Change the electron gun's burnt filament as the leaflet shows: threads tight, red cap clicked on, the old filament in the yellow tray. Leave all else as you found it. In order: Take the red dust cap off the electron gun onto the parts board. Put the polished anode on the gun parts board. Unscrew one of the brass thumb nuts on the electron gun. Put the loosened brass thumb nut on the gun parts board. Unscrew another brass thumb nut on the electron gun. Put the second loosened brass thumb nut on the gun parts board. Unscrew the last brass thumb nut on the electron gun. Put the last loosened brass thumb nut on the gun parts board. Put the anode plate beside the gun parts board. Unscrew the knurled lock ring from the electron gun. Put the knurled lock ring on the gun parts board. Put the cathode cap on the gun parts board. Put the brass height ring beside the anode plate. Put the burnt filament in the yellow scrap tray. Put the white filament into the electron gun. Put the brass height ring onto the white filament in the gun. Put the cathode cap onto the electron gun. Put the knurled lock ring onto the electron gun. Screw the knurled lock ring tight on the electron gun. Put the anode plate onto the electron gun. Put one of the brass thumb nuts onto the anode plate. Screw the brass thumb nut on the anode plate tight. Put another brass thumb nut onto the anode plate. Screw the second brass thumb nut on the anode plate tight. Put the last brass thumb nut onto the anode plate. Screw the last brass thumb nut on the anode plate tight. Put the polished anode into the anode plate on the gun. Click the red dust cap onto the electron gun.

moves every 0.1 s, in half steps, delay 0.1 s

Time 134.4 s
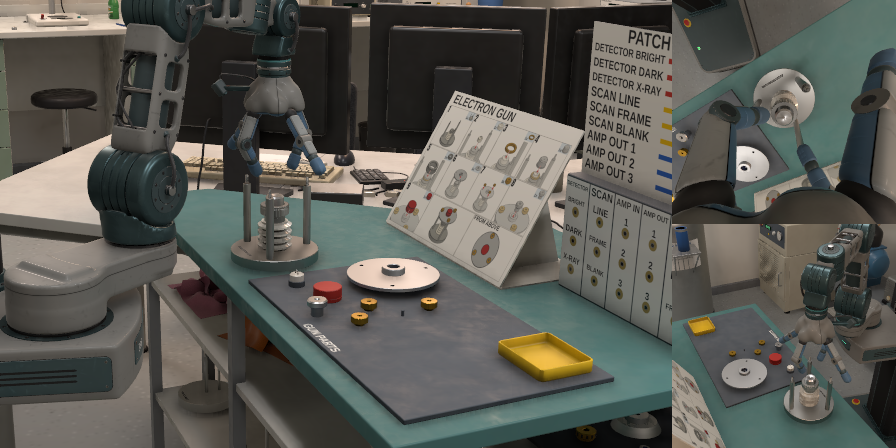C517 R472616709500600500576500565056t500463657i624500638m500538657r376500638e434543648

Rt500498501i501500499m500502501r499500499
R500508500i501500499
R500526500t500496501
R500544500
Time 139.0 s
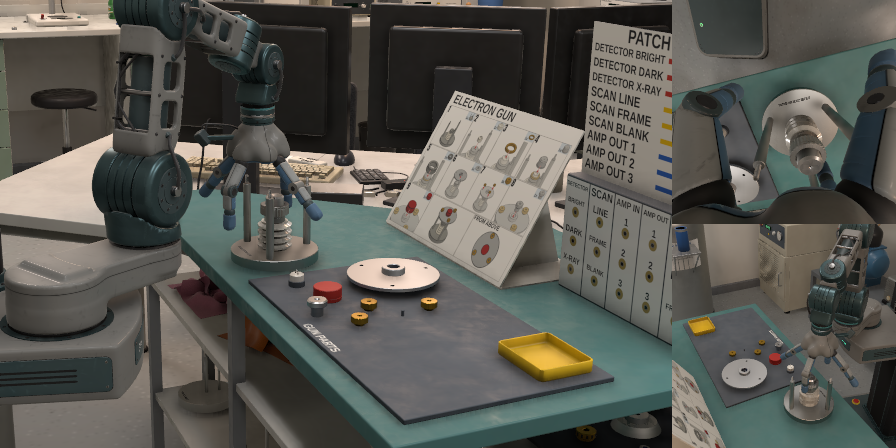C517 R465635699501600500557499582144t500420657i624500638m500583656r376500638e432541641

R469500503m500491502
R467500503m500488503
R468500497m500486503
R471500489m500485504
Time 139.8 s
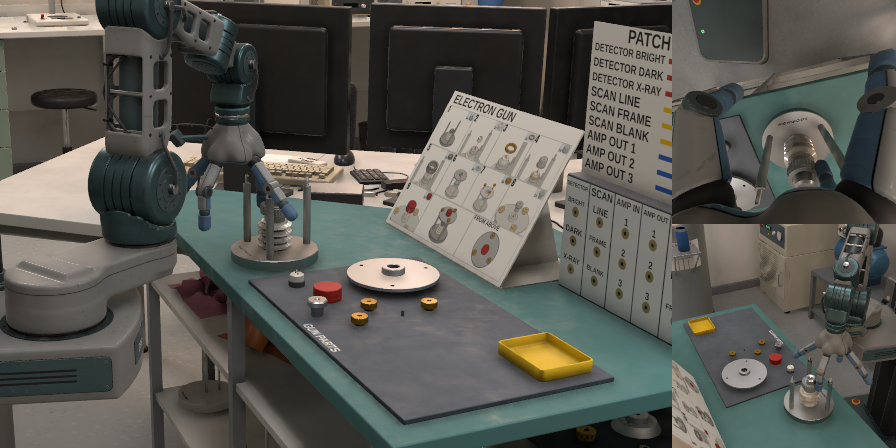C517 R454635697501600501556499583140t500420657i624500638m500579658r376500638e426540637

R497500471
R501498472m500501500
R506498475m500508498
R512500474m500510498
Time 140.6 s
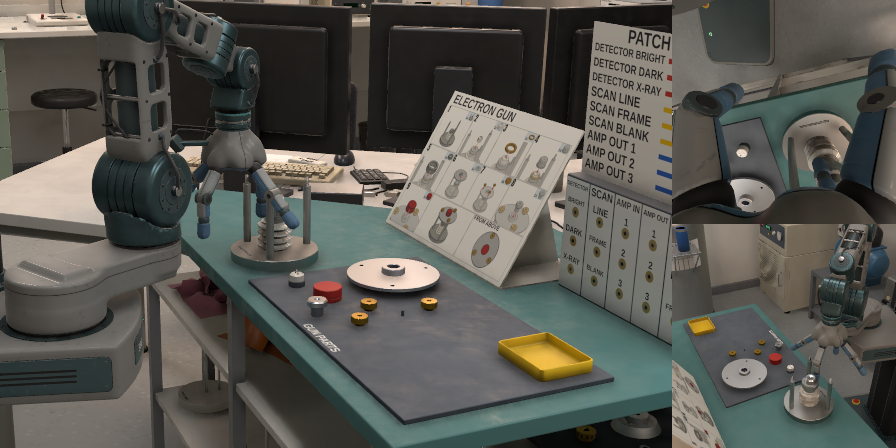C517 R456635686500600500556500583136t500420657i624500638m500575658r376500638e425540628

R531500495m500507498
R530500503
R527500508m500508498
R524500514m500509498
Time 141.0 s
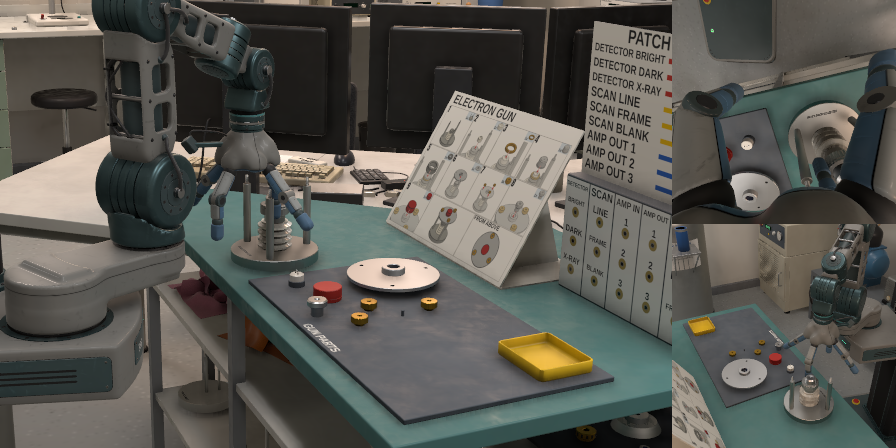C517 R462635684500600500557500582136t500420657i624500638m500576658r376500638e428540629

R521498520m500509498
R516498525
R510500528m500507498
R501500529m500506499
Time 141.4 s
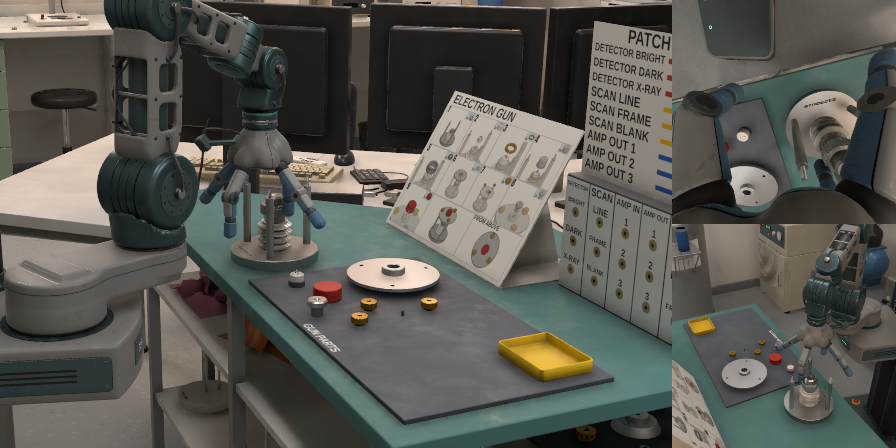C517 R467635688500600500557500582141t500420657i624500638m500580657r376500638e431540633

R495500530
R489498531m500502500
R483500528m500499500
R478500525m500496501
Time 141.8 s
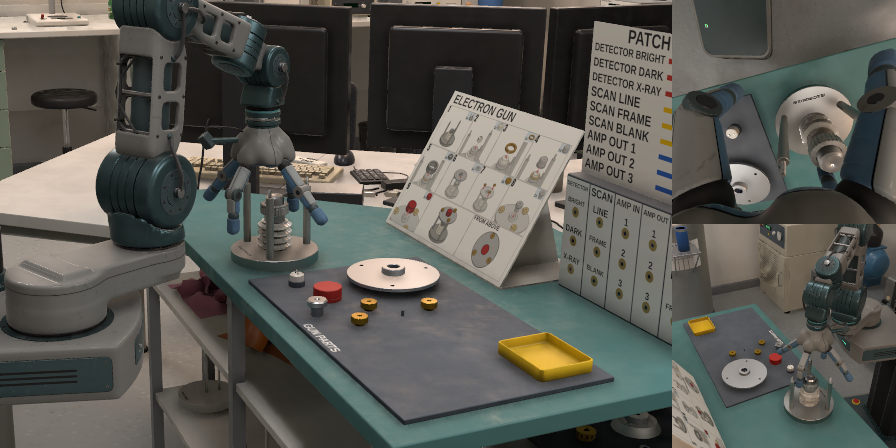C517 R467635693500600500558500582147t500420657i624500638m500587656r376500638e432541637

R472500522m500494501
R469498517m500492502
R468498511m500490503
R467500503m500488503
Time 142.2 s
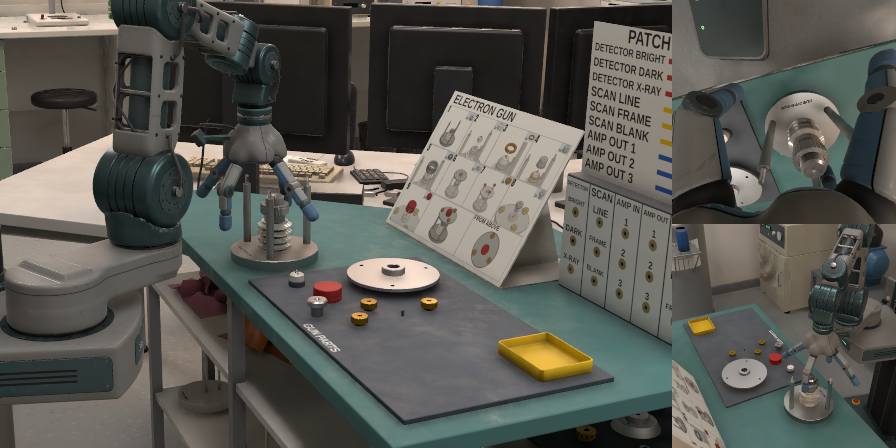C517 R463635698501600500558500582149t500420657i624500638m500588655r376500638e431541640

R466500496m500486503
R467500491m500485503
R472500483m500483503
R478500476m500484503
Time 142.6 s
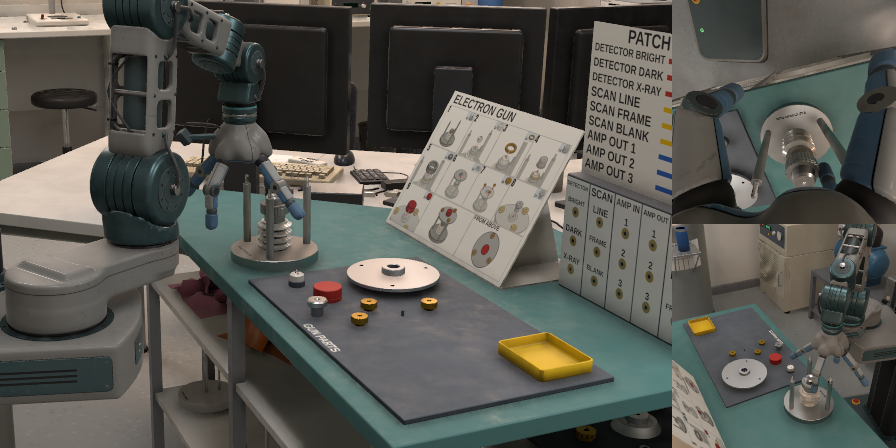C517 R457635699501600500556499583146t500420657i624500638m500585656r376500638e428541639

R484500473m500486503
R491502470m500490502
R497502471
R501500472m500499500e489500482
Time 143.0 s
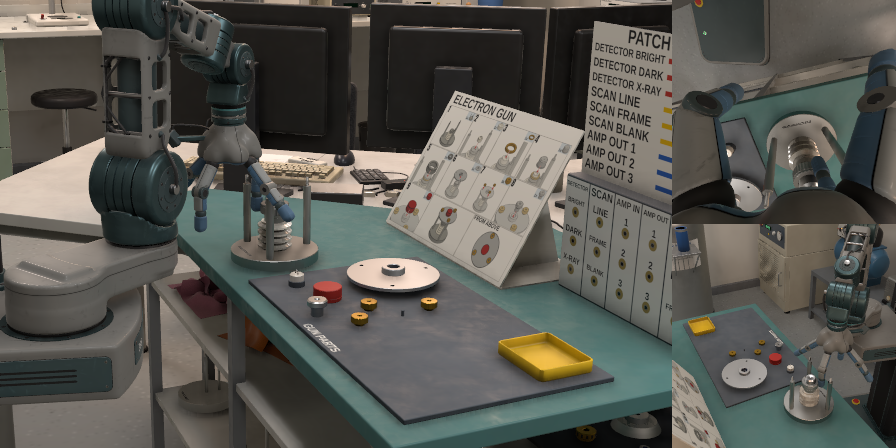C517 R453635694501600500556499583132t500420657i624500638m500571659r376500638e426540634

R505500472m500505499
R508500473m500509499
R518500477m500509498
R522500479m500506499
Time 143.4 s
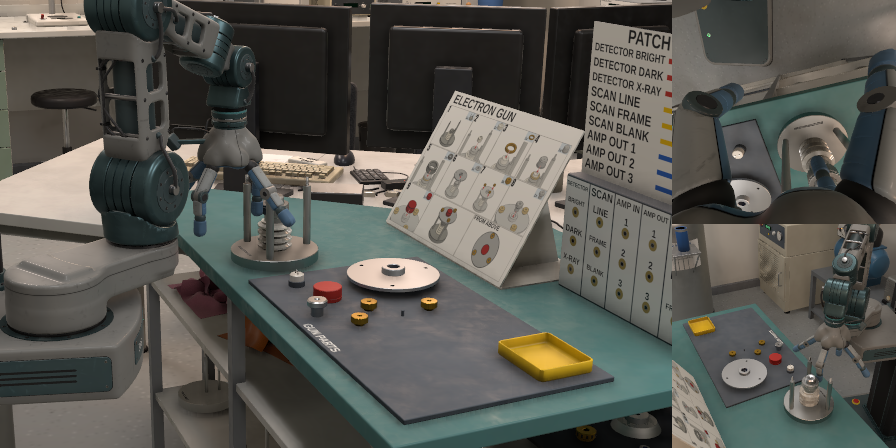C517 R454635688500600500557499582134t500420657i624500638m500573659r376500638e424540629

R525500486m500505499
R528498488m500506499
R531498495m500507499
R530500501m500508498
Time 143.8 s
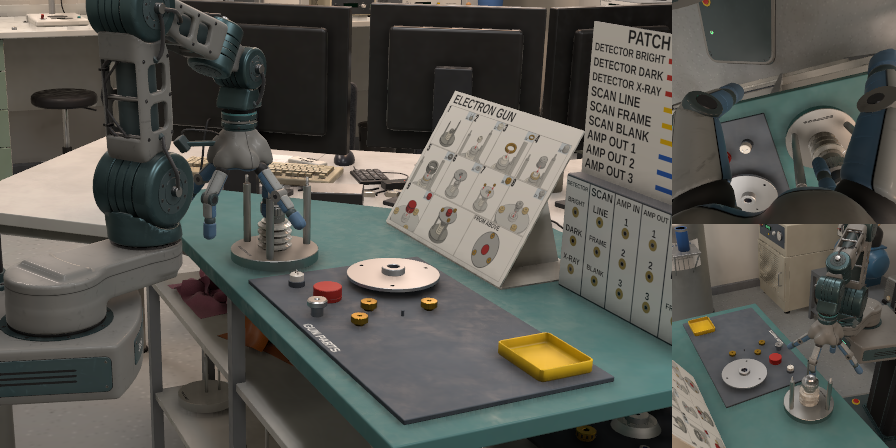C517 R459635685500600500557500582136t500420657i624500638m500575658r376500638e426540628

R529500509
R526500514m500509498
R521500520m500509498
R515500523
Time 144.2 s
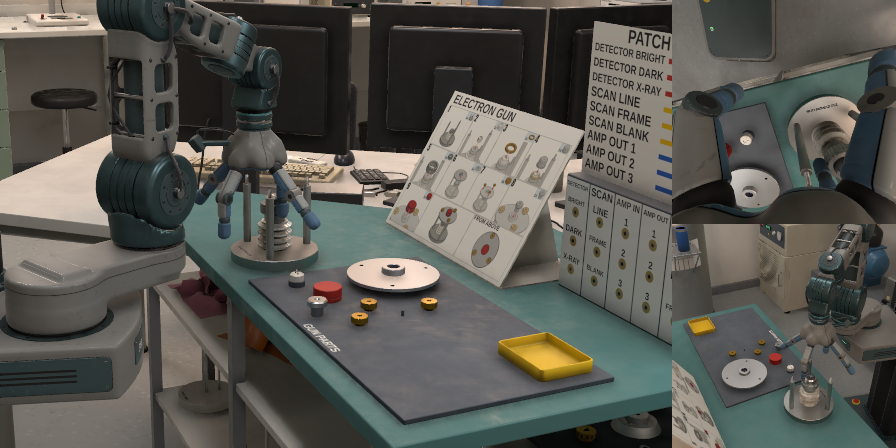C517 R465635686500600500557500582138t500420657i624500638m500577658r376500638e429540631

R510500528m500507498
R503500529
R495500530
R489498531m500502500
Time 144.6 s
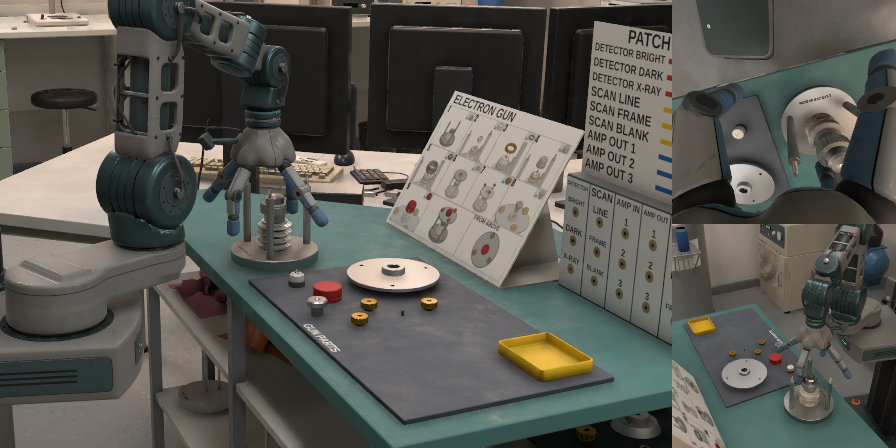C517 R468635690500600500558500582144t500420657i624500638m500583656r376500638e432541635

R483498530
R477498527m500497501
R479500519m500494502
R486500510m500492502
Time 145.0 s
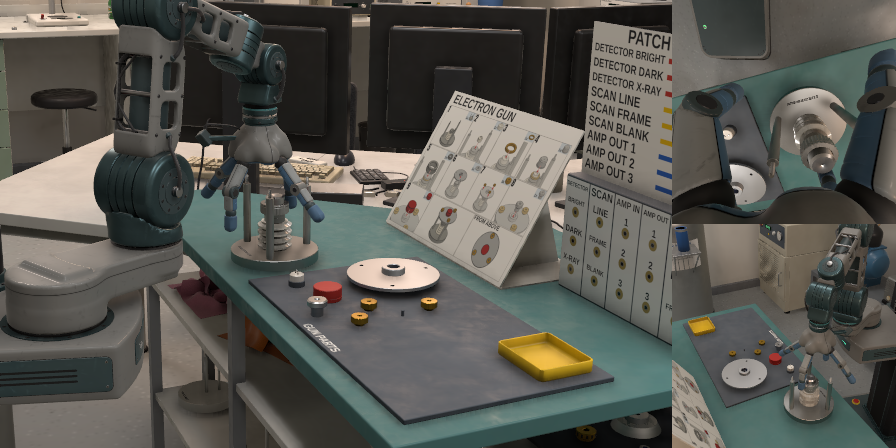C517 R466635696500600500558500582149t500420657i624500638m500588655r376500638e432541639

Rm500490502
Rm500488503
Rm500487503
R492500499m500486503
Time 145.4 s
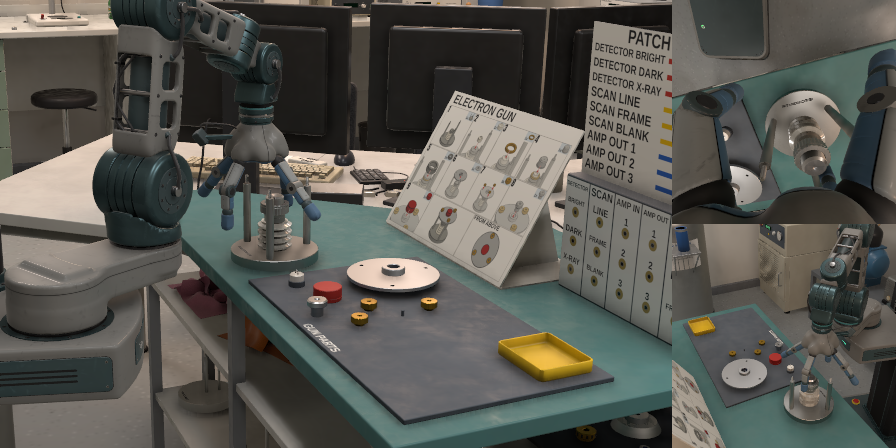C517 R465635698500600500557500582147t500420657i624500638m500587656r376500638e431541640

R484500501m500485503
R473500506m500484503
R465500504m500483503
R462500498m500481503
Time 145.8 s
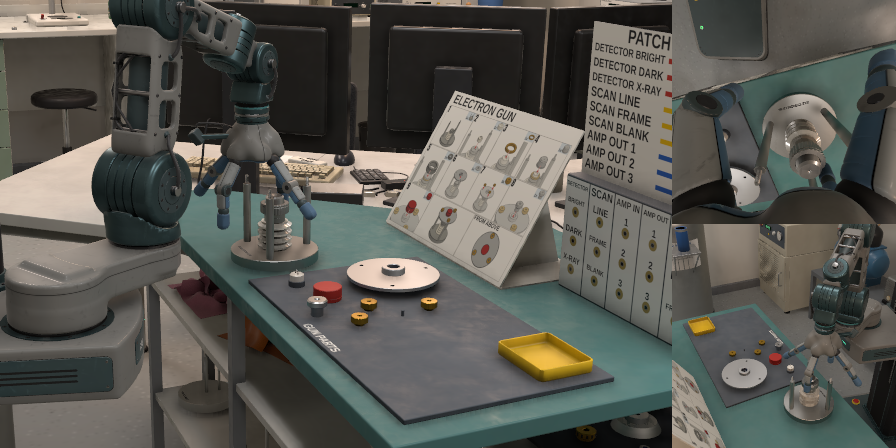C517 R462635699501600500557499582147t500420657i624500638m500586656r376500638e430541640

R465500490m500480503
R470500483m500479503
R477500478m500482503
R484500473
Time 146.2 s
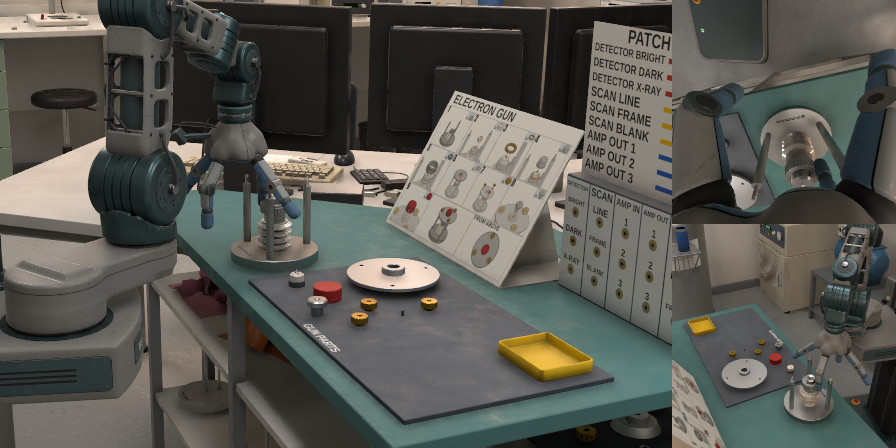C517 R455634698501600501555499583136t500420657i624500638m500575658r376500638e427541638

R488502472
R492500472m500499501
R496500473m500507500
R503500472m500512498
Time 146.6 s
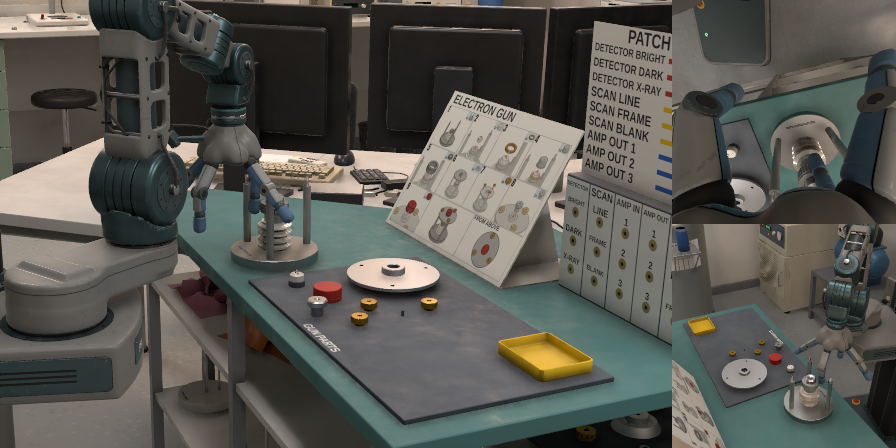C517 R453635692501600500557499582127t500420657i624500638m500566660r376500638e425540633

R510500473m500512498
R516498474
R522498479m500506499
R525500484m500506499
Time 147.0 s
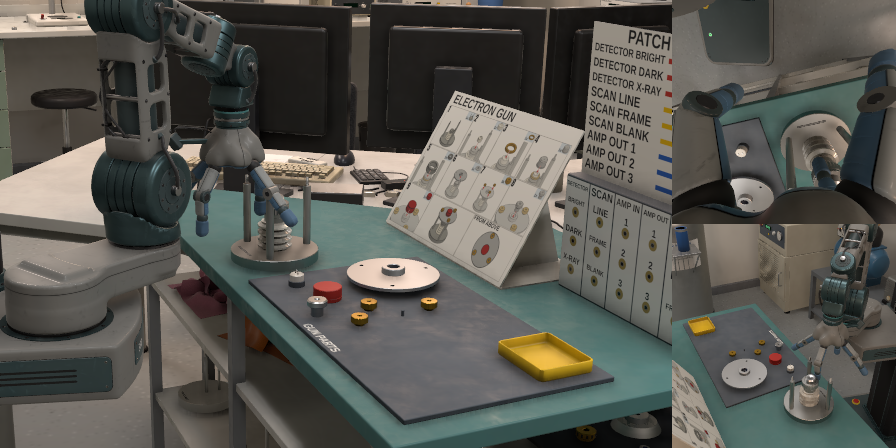C517 R455634687500600500556500583136t500420657i624500638m500575658r376500638e424540629

R528500488m500507498
R532500493m500507498
R531500499500502500500m500508498
R529500507m500509498
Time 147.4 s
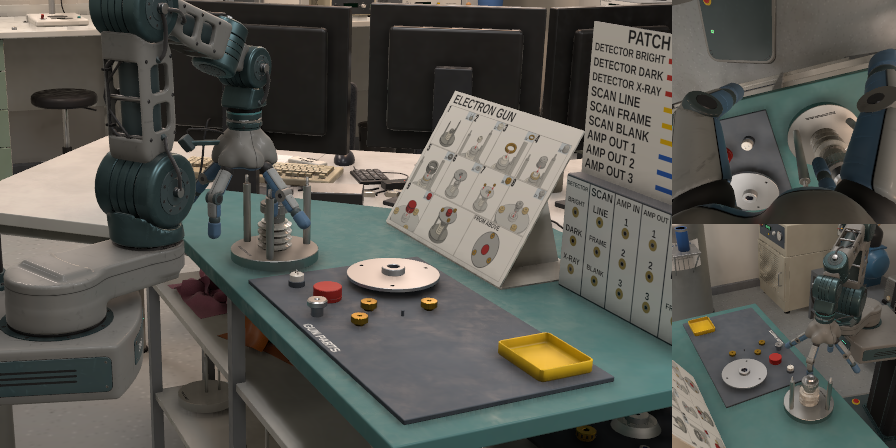C517 R461634684500600500557500582136t500420657i624500638m500576658r376500638e426540628

R526500514m500509498
R523500518m500509498
R517500523m500509498
R510500526
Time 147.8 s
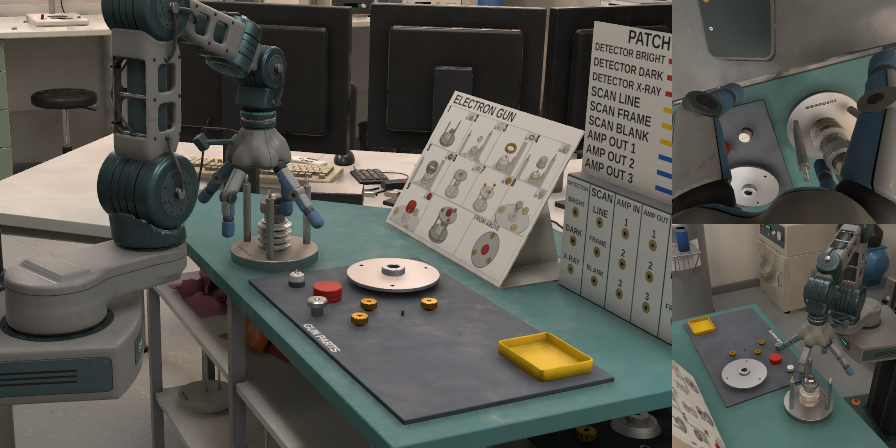C517 R467635687500600500558500582141t500420657i624500638m500580657r376500638e430540631

R503500529
R497498532m500503499
R491498531m500501500
R485498530m500499500
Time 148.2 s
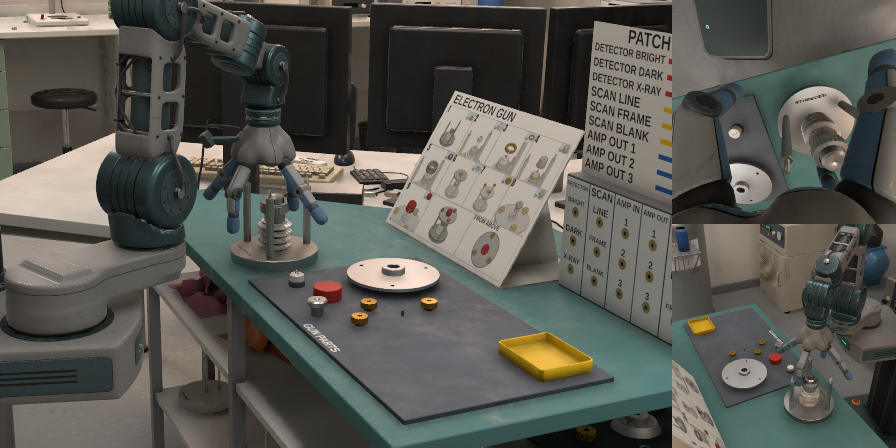C517 R468634692500600500558500581147t500420657i624500638m500586656r376500638e432541636

R477500527m500496501
R474500522m500494501
R469500517m500492502
R466500511m500490503
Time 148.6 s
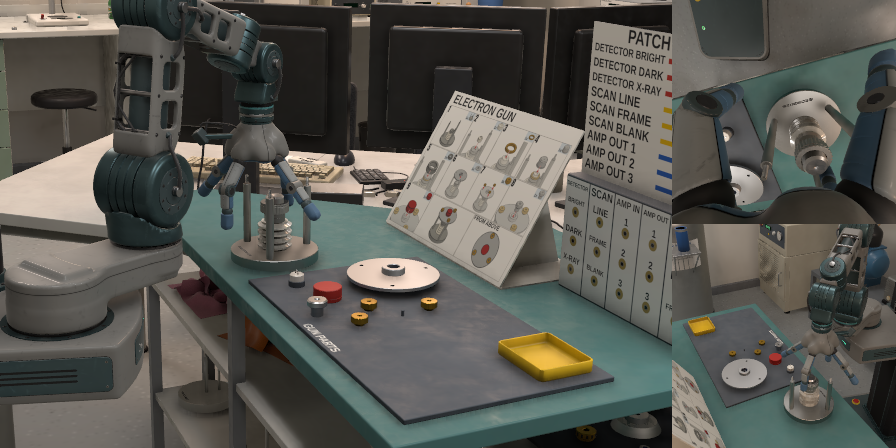C517 R464634698500600500558500581149t500420657i624500638m500588655r376500638e432541639

R465500504m500488503
R466500496m500486504
R469500489m500484504
R472500483m500483504
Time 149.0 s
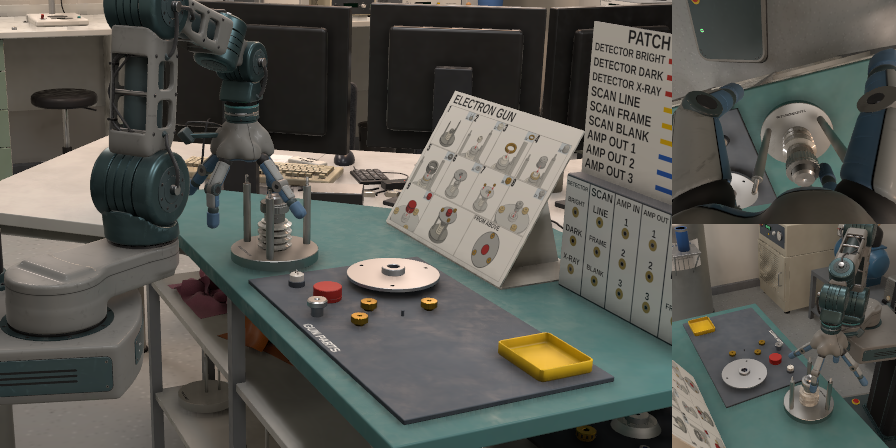C517 R458634699500600501557499582148t500420657i624500638m500587656r376500638e429541639

R478500476m500483503
R484500473m500487502
R493502470
R497502471m500498500
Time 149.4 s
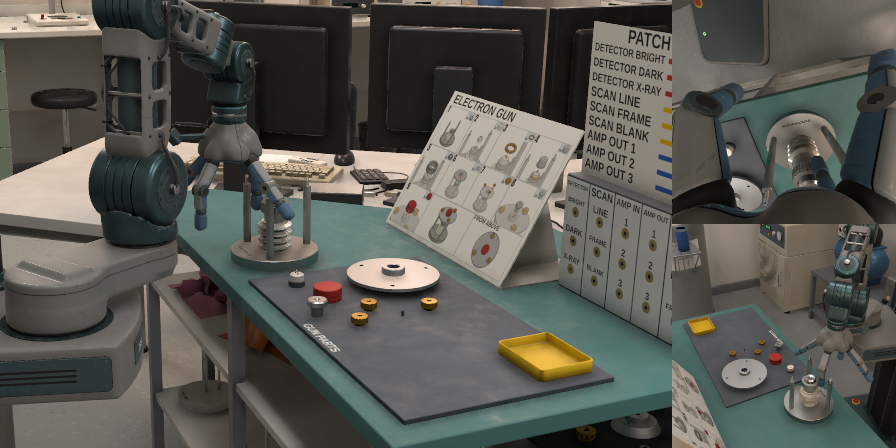C517 R453634695501600501557499582131t500420657i624500638m500571659r376500638e426540635

R500500474m500504499
R504498474m500508499
R512498474m500509499
R518500475m500507499
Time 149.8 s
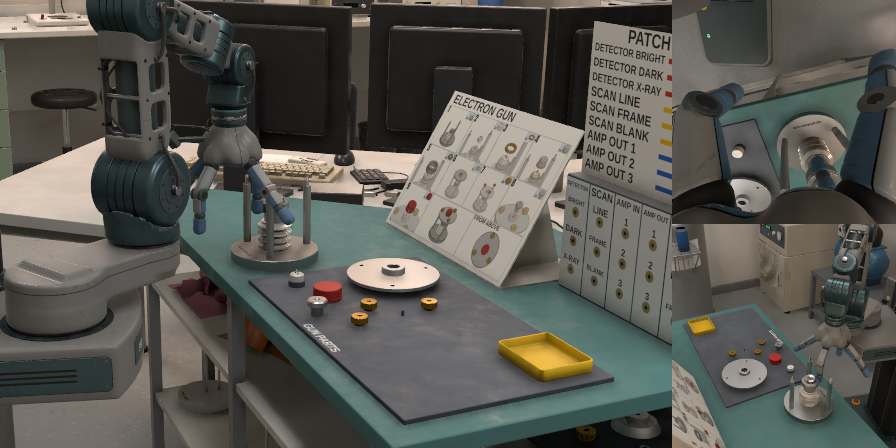C517 R454634689500600500557500582134t500420657i624500638m500574658r376500638e425540630

R524500480m500506499
R527500486m500506499
R528500492
R529500497m500507498
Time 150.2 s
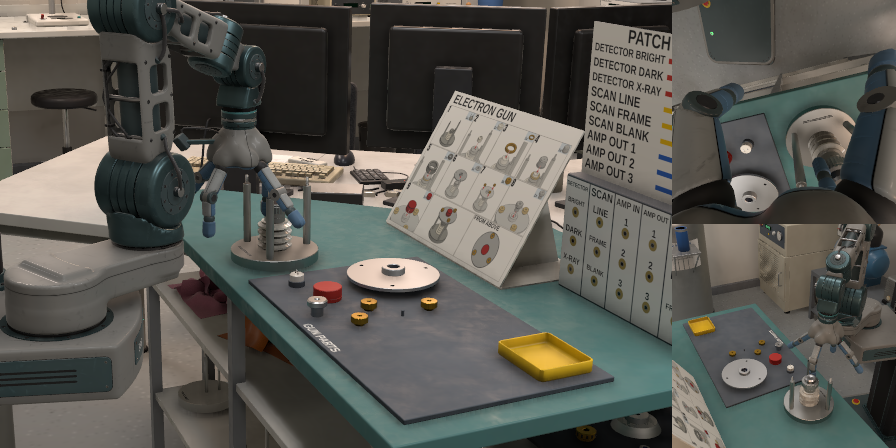C517 R459634685500600500557500582136t500420657i624500638m500576658r376500638e426540627

R530500503
R529500511m500508498
R524500516m500507498
R517500519
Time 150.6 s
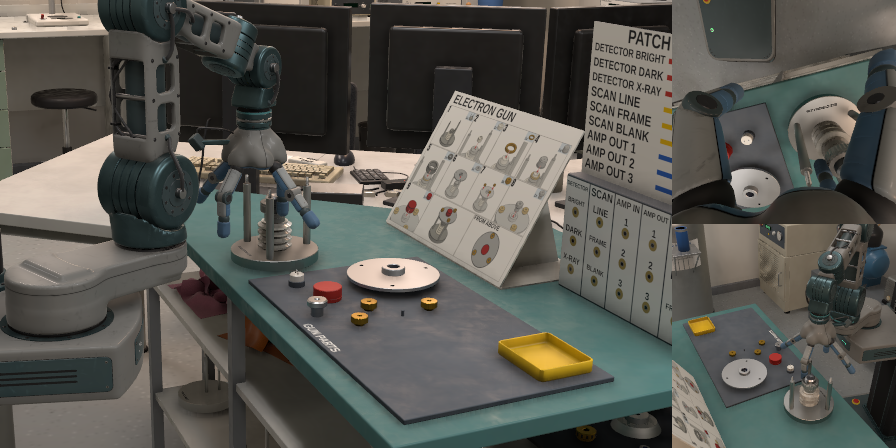C517 R465634686500600500558500582140t500420657i624500638m500580657r376500638e429540629

R510500514
hold
Rm500501500
hold
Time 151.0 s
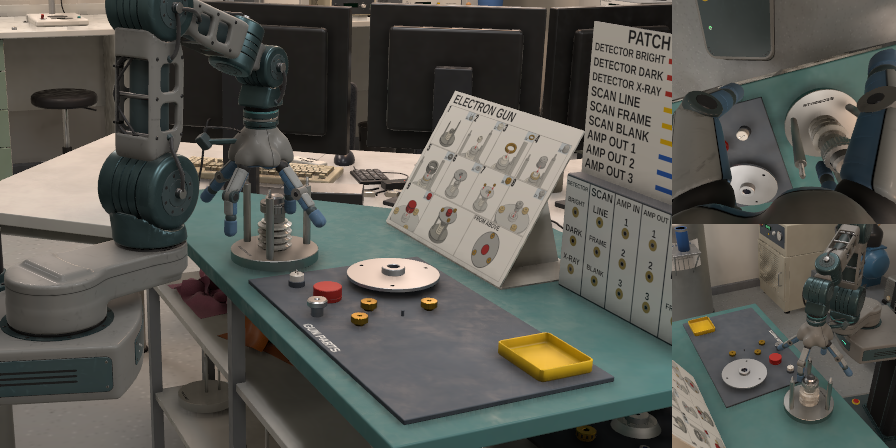C517 R467634688500600500558500582144t500420657i624500638m500583656r376500638e431540632

Rm500499500
R502496498t500512500m500486501
R511492492m500485501
R514484490t500512500m500486501
R509472493t500512500m500487500
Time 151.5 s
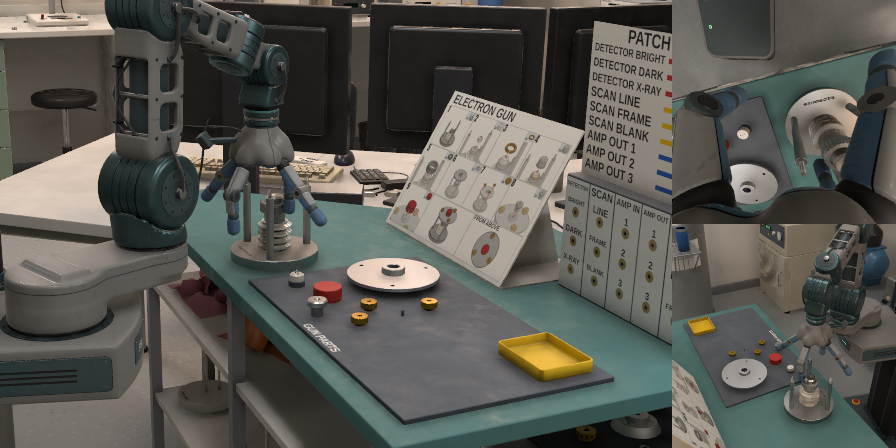C517 R468634687500600500557500582126t500429657i624500638m500574657r376500638e431540632

R504460503t500512500m500488500
R502456511t500512500m500488500
R502464523t500512500m500488500
R504476535t500512500m500488500
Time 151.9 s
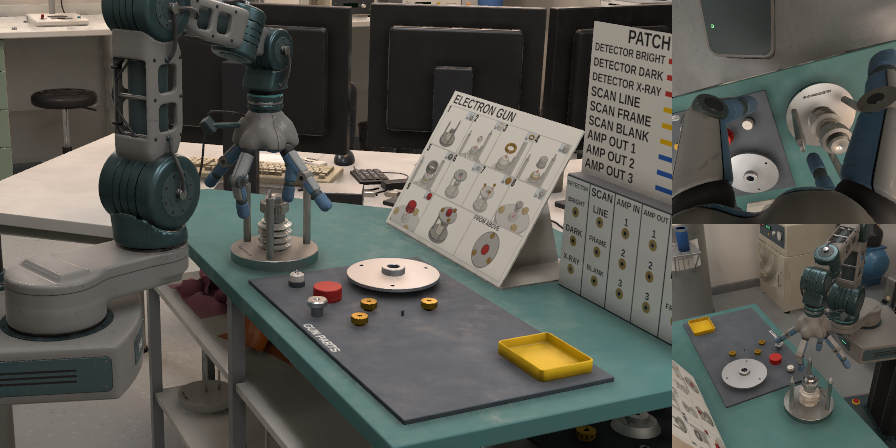C517 R469626687500600500557500582098t500443657i624500638m500560657r376500638e430540630

R507486546t500512500m500488500
R508494550t500511500m500488500
R506500552t500505500m500489500
R506500550t500504500m500495500
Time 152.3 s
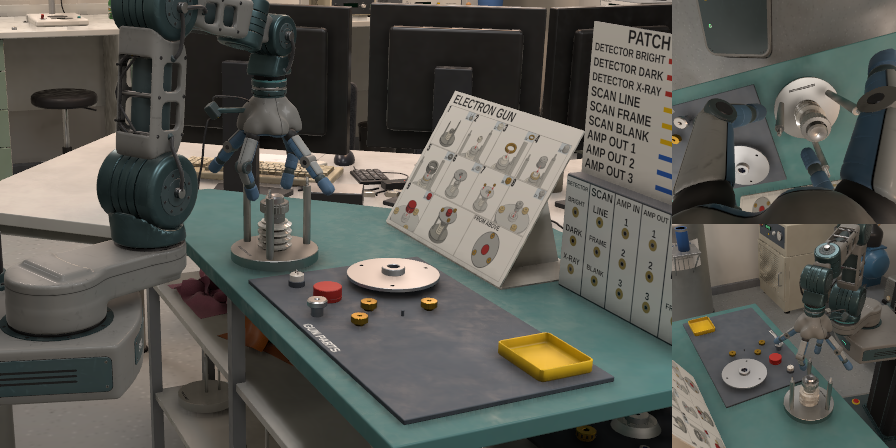C517 R471622696500600500557500582070t500457657i624500638m500547658r376500638e433541637

R507502546t500501500m500499500
R506508537t500506498i499500502m500494498r501500501
R503514529502502500500t500501500i501500500m500499500r500500499
R503518521502508500500t500504499i498500502m500492498r501500501
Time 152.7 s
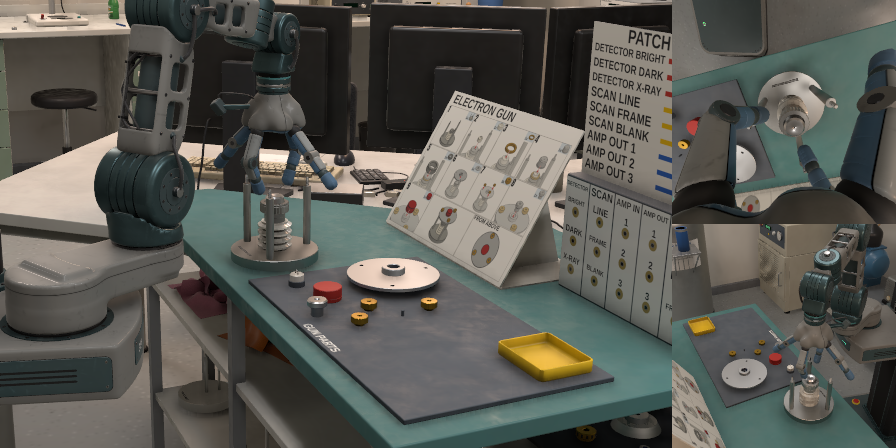C517 R472623706500600500557500582060t500462657i624500638m500541657r376500638e436543645

R502522512500512500500t500498501i501500499m500501501r499500499
R501524504500516500500m500501501
R500526500500518498500t500497501i501500499
R500524498500518498500
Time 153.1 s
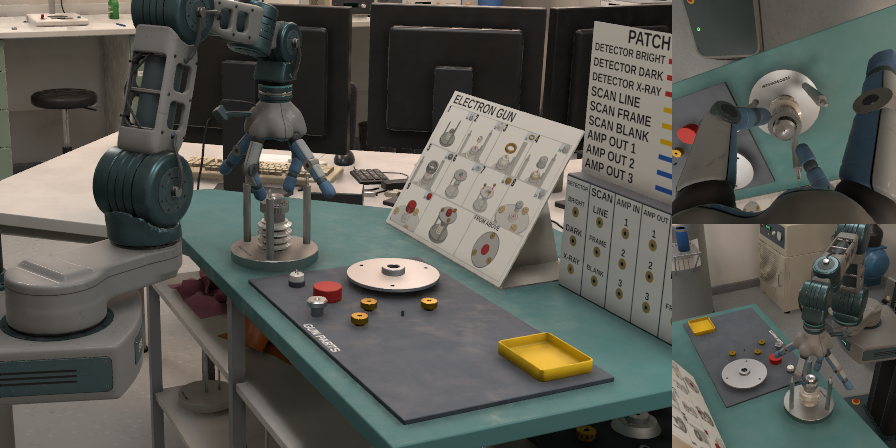C517 R472628709500600500564501577056t500463657i624500638m500538657r376500638e437544649

R498522500500516500500
R500518500502514500500
R500512500502510500500
hold
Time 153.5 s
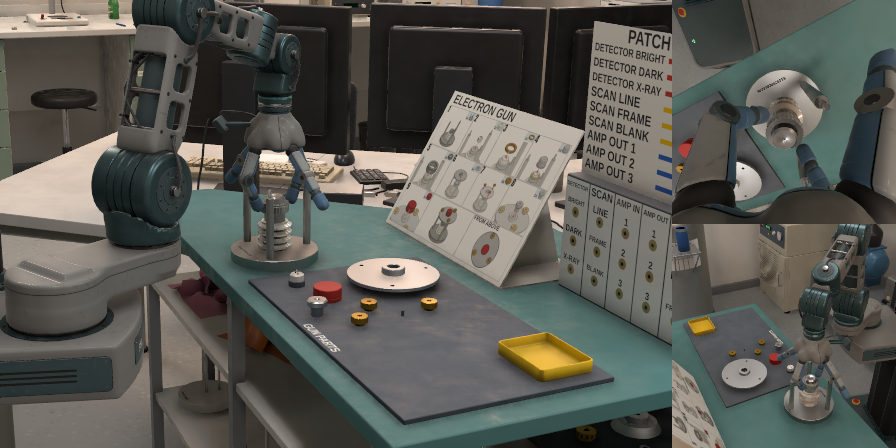C517 R472633709500600500572500569059t500461658i624500638m500539658r376500638e437544650

R500502500
hold
hold
Rt500506500m500493500
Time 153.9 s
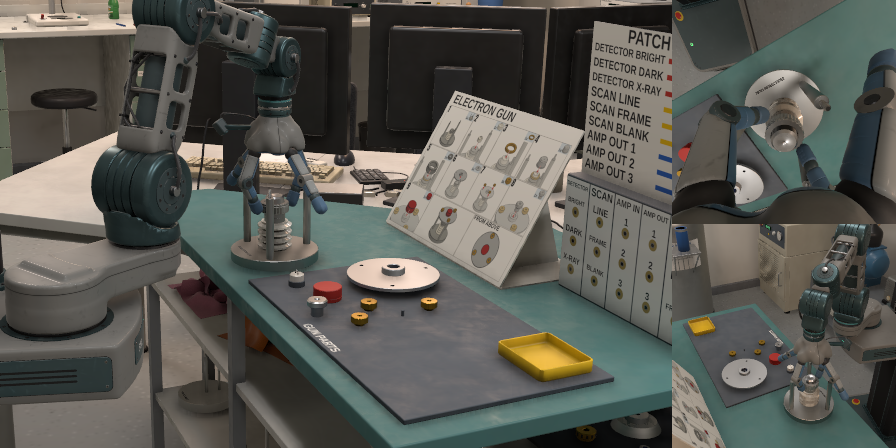C517 R472633709500600500574500567059t500461658i624500638m500539658r376500638e437544650

Rt500502499m500497499
Rt500507498i497500502m500489497r502500502
R500498500500498500500t500505500i501500500m500495500r501500500
R500498500500494500500t500503501m500501501
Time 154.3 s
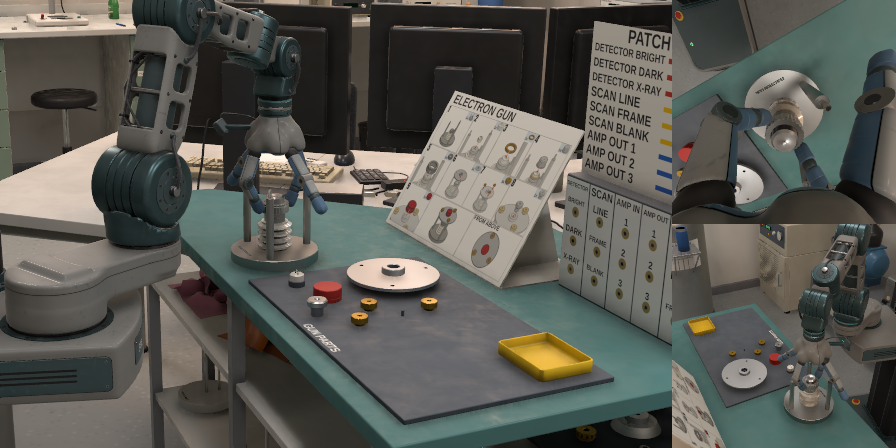C517 R472633709500600500574500568049t500466657i622500639m500534657r376500638e437544650

R500500500500488500500t500502499i501500500m500494498r501500500
R500500500500472500500t500508496i495500505m500484493r503500503
R500500500500458500500t500513493i493500506m500474488r504500504
R500498500500454500500i493500506m500476490r506500505
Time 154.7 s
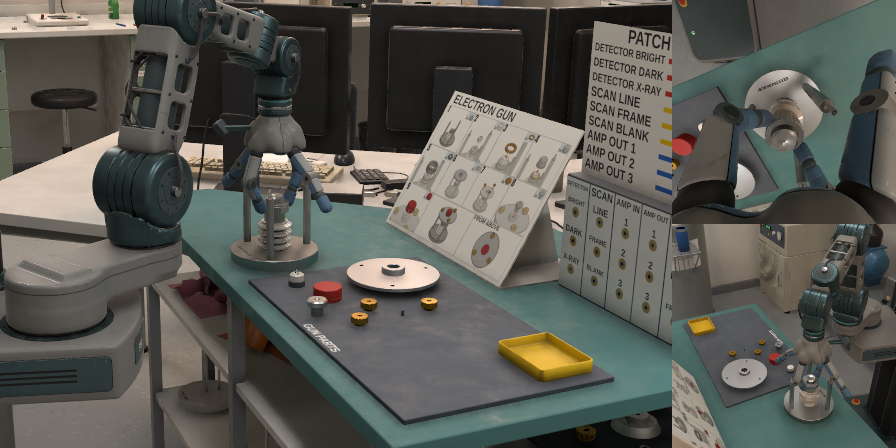C517 R472633709500600500563500578047t500467656i622500640m500533657r378500640e438544650

R500498498500460500500t500514495i493500505r507500505
R500496498500474500500i493500505r507500505
R500494500500486500500i493500505r507500505
Ri493500505r507500505
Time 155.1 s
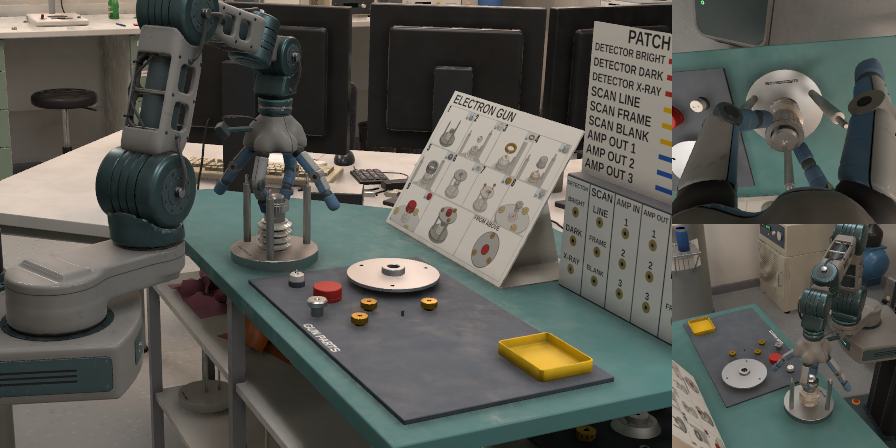C517 R472633709500600500542500591046t500468656i613500647m500532657r386500645e439544649

R500498500500498500500i493500505r507500505
Ri493500504r507500504
Rr507500504
Rr508500504
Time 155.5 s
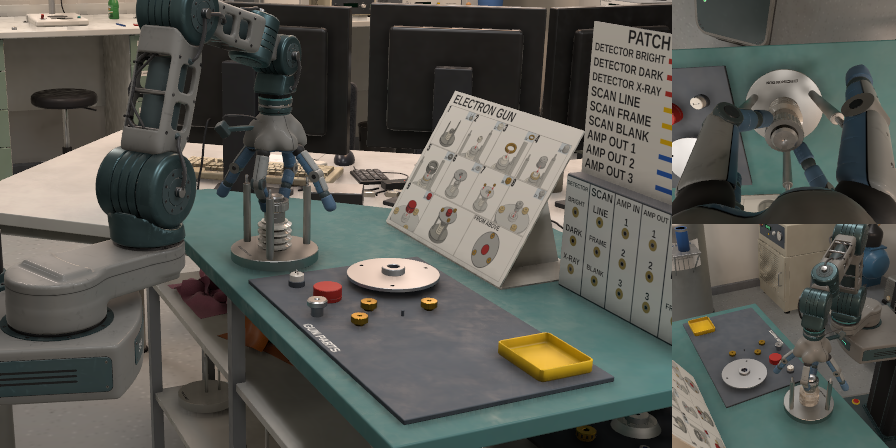C517 R472633709500600500540500592046t500467656i605500652m500532657r394500651e439544649

R500496500i496500502
R500488500i495500502r505500503
R498474498
R498458498i496500502r503500502
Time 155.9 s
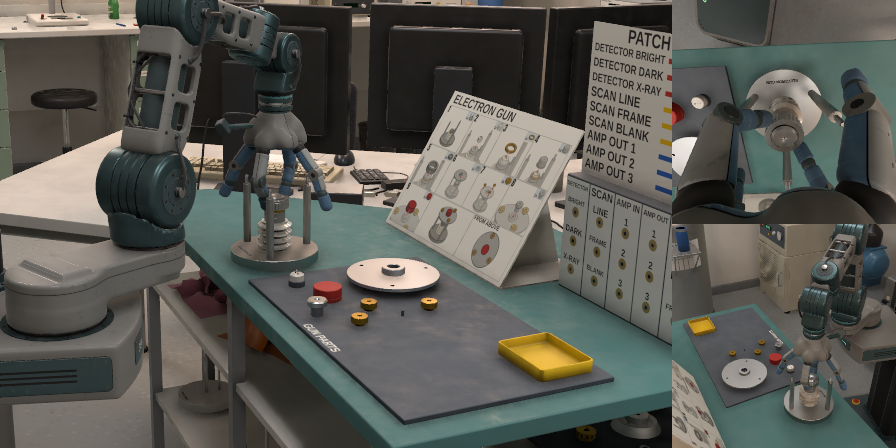C517 R472631709500600500540500592046t500467656i600500654m500532657r400500654e439544649

R501440494
R504426487
R513434458500502500500
R523462419500508500500
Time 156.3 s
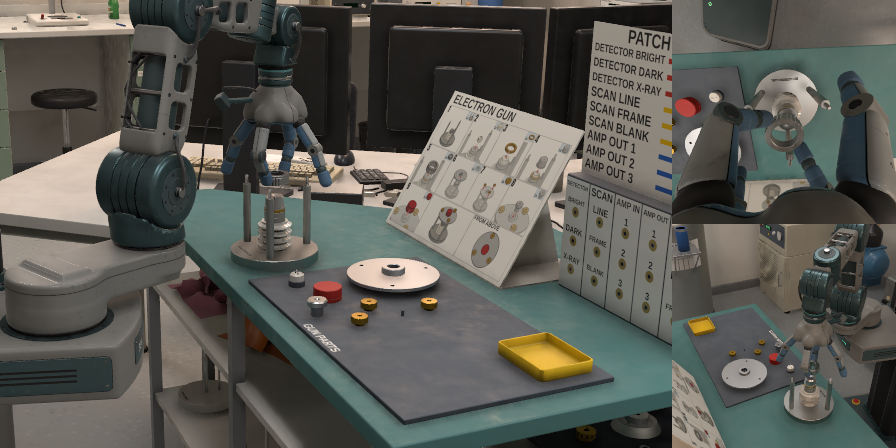C517 R473618707500600501540499592046t500467656i598500656m500532657r403500656e437543645

R532488390498512500500e483490428
R536498380498512500500e481494428
R534500382498512502500e481496430
R534502382500512502500
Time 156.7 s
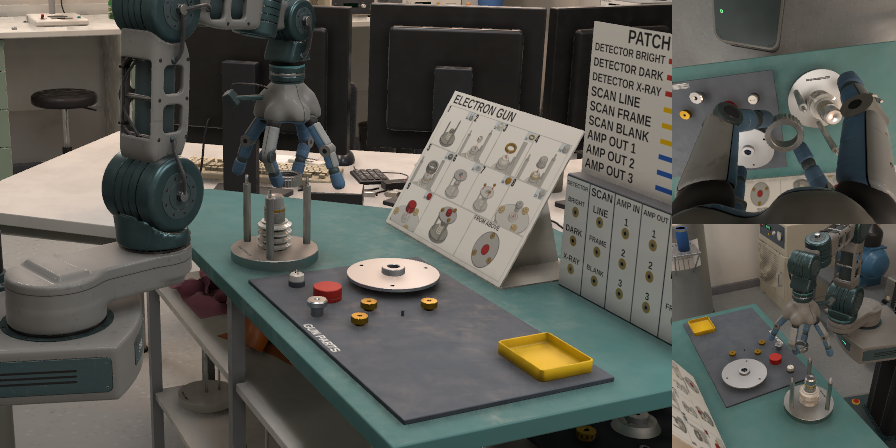C517 R479615684500600500547499588046t500467656i598500656m500532657r403500656e434541631

R534504382500512500500
R534508382498512500500
R533518384498512500500
R533532388498512500500
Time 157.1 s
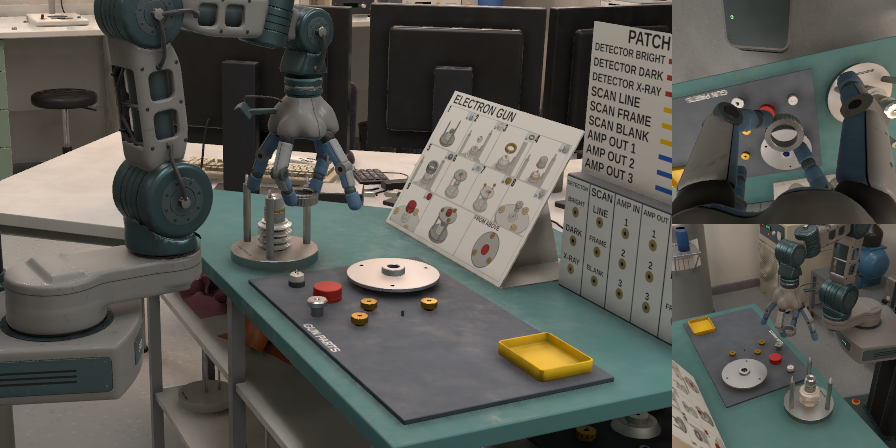C517 R486617659500600501555499584046t500467656i598500656m500532657r403500656e430541617

R530544391498512500500
R530550393498512500500
R529552395498512500500
R531554396500512500500
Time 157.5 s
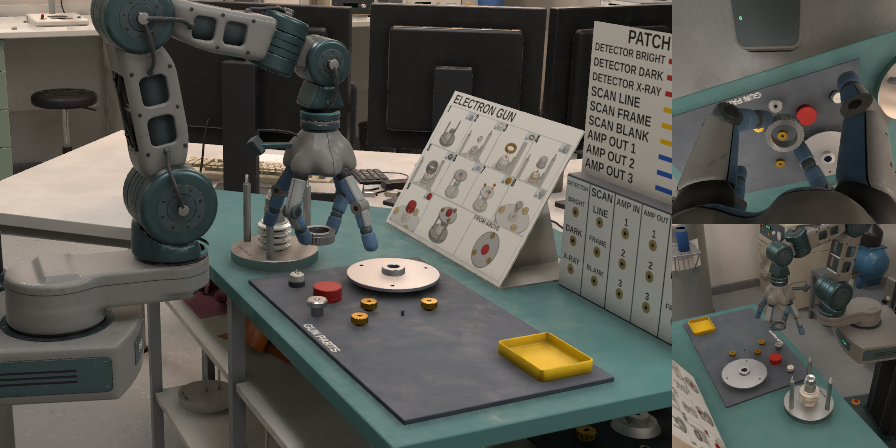C517 R493627636500600500562500579046t500467656i598500656m500532657r403500656e429541609

R531554396500512500500
R529556395498512500500
R524560413498510500500
R516568440
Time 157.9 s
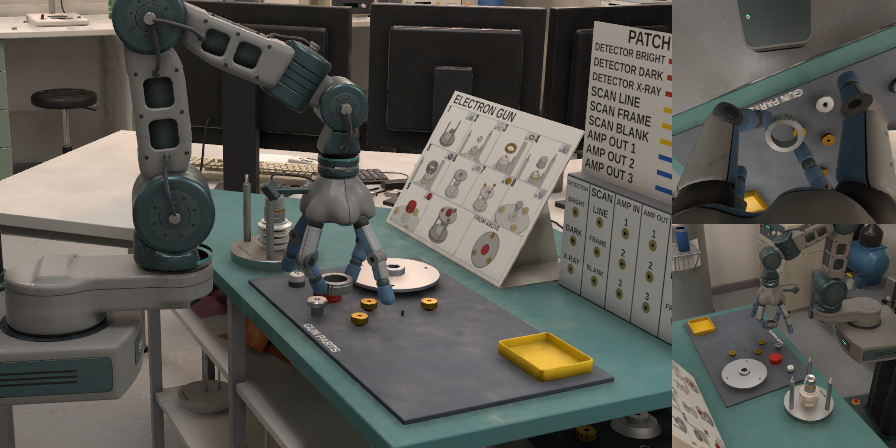C517 R499639614499600500568500573046t500467656i598500656m500532657r403500656e435541605

R509566469
R504558488
R500542498
R500524502
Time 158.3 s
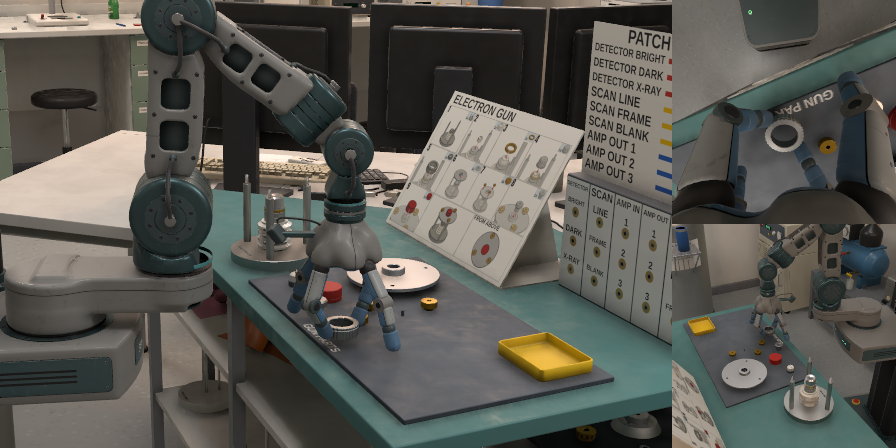C517 R501652608499600500569500572046t500467656i598500656m500532657r403500656e445541603

R500510502
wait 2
R500500500t500510496m500482493
Rt500504499m500494498
Rt500499500m500501500
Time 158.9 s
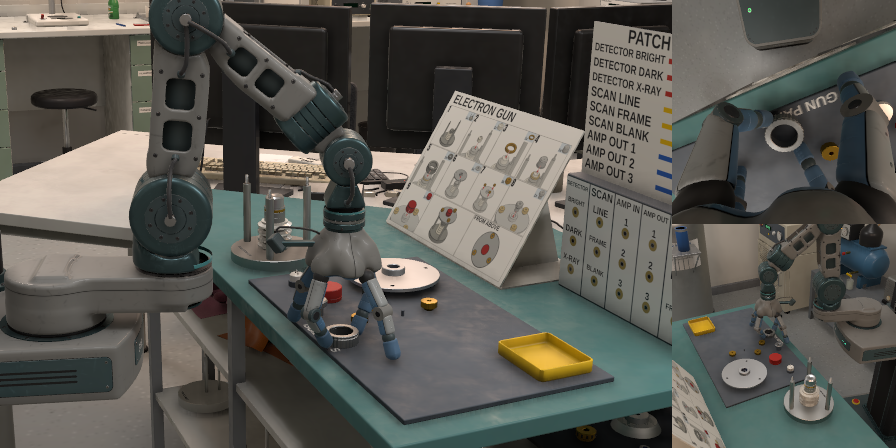C517 R501654608500600500569500572048t500466656i598500656m500533657r403500656e448541603

Rt500497500m500503500
Rt500496500m500503500
hold
Rt500499500i502500499m500503500r498500499
Rt500499500i514500492m500503500r486500492
Rt500499501i518500489r483500490
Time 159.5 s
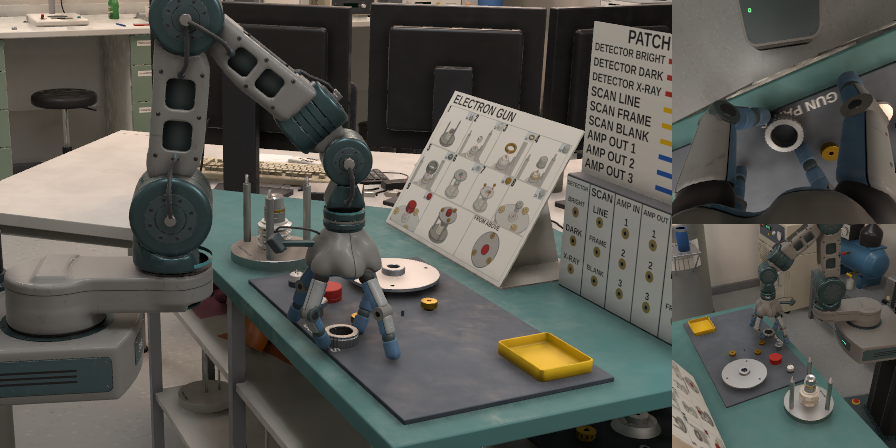C517 R501654608500600500569500572054t500463656i598500656m500536657r403500656e448541603

R500492500t500498501i518500489m500502501r482500489
R500480500i514500490r485500489
R500466500i510500492r489500491
R500458500i506500494r493500494
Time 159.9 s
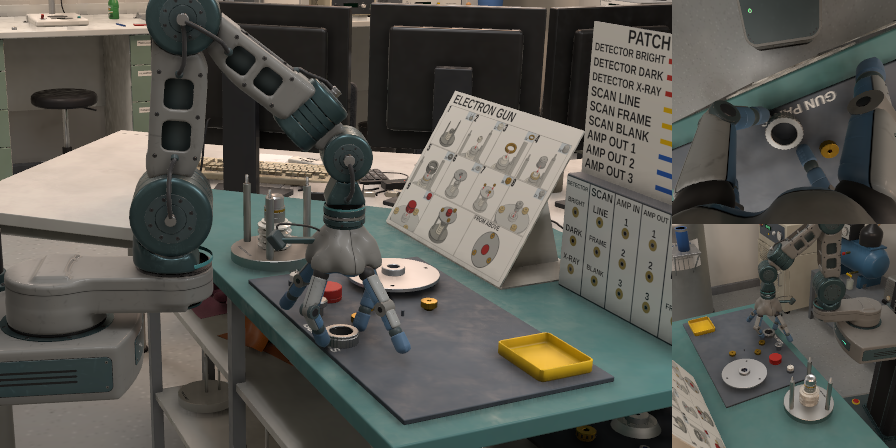C517 R501652608500600500569500572059t500461657i617500644m500539657r383500645e446541603

R500456500
R500460500i502500498r498500498
R500476500
R500490500i501500499
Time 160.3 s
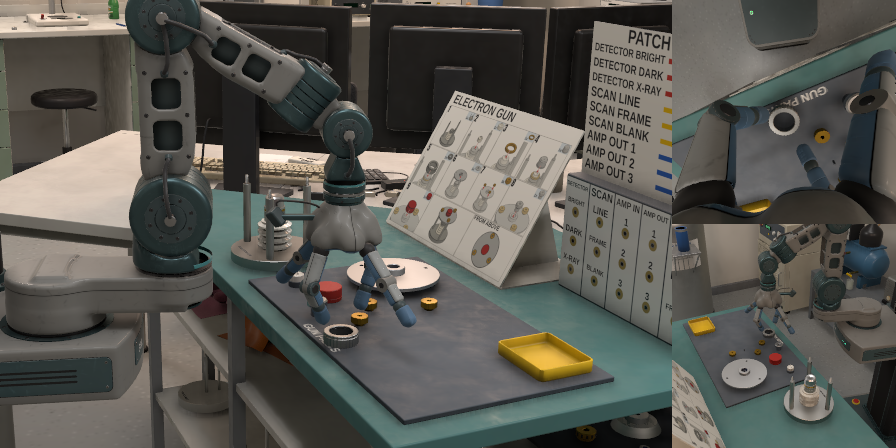C517 R501643608500600500569500572059t500461657i623500639m500539658r377500639e440540602

hold
hold
hold
Rt500497501i499500501m500503501r501500501
Rt500484504i492500507m500516504r508500507
